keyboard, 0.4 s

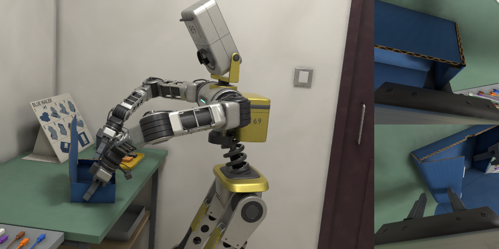R -326 478 1636, -37 83 -42, 14 -39 -91, 52. L -309 548 1410, -52 85 -9, 16 -1 -99, 9. Base. Camera 1376, 1 19 98, 100 -7 0

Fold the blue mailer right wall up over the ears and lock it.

R> a4 f12 s10 i10 j4 L> x1
